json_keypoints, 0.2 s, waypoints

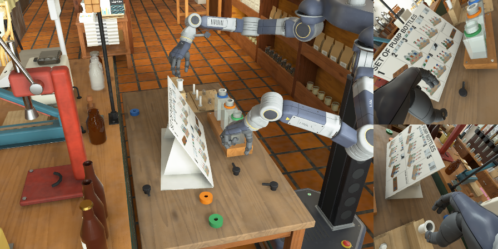R 619 -345 207, 0 1 -100, 76 65 0, 49, tips 15 15 125, 24 78 125, 6 79 126, -10 40 66, -21 39 59. L 537 217 144, 0 0 -100, -64 77 0, 57, tips 15 -11 124, 24 -83 126, 7 -83 126, -10 -40 66, -21 -39 60. Base. Camera 908 1175 861, -17 -84 -52, -98 21 -2
{"right": {"points": [619.3, -345.2, 327.1, 592.8, -366.9, 207.1, 644.8, -322.2, 207.1], "thumb": [15.0, 14.9, 124.7], "index": [23.9, 78.3, 125.4], "middle": [6.3, 78.7, 125.6], "ring": [-9.7, 40.2, 65.7], "little": [-21.5, 39.3, 59.1]}, "left": {"points": [536.9, 217.8, 264.5, 511.7, 247.0, 144.4, 561.3, 187.5, 144.5], "thumb": [15.0, -10.7, 124.4], "index": [23.7, -82.9, 125.6], "middle": [6.6, -83.4, 125.6], "ring": [-9.9, -40.3, 66.2], "little": [-21.1, -39.5, 59.9]}, "base": [0.0, 0.0, 0.000]}

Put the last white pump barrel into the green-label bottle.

{"right": {"points": [625.4, -356.2, 326.2, 599.6, -378.3, 206.1, 652.3, -334.5, 206.3], "thumb": [15.1, 15.0, 124.7], "index": [23.9, 78.8, 125.4], "middle": [6.0, 79.4, 125.7], "ring": [-9.7, 40.3, 65.8], "little": [-21.4, 39.3, 58.5]}, "left": {"points": [536.8, 218.0, 264.5, 511.4, 247.1, 144.4, 561.2, 187.3, 144.6], "thumb": [15.1, -9.9, 124.4], "index": [23.6, -83.1, 125.6], "ring": [-9.9, -40.3, 65.7], "little": [-21.7, -39.6, 59.5]}, "base": [-0.1, 0.0, 0.000]}
